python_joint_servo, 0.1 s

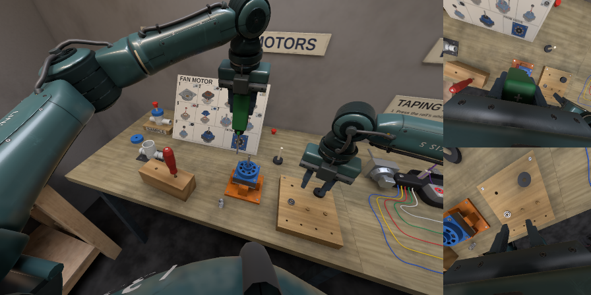R joints 92 48 -94 113 -90 87 -93, 419 -188 137, 0 0 -100, -38 -92 1, 36. L joints 101 14 -79 78 87 -100 58, 529 29 295, 21 -1 -98, -9 -100 -1, 42. Torso joints 379. Base. Head 10 41. Camera 113 13 515, 74 13 -66, 17 -99 0
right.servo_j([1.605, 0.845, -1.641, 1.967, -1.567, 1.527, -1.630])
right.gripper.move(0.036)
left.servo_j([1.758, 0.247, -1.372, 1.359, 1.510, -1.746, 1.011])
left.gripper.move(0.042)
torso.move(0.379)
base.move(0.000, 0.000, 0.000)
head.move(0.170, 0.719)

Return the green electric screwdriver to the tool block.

right.servo_j([1.568, 0.792, -1.662, 1.933, -1.606, 1.489, -1.757])
left.servo_j([1.783, 0.385, -1.353, 1.468, 1.556, -1.774, 0.959])
left.gripper.move(0.032)
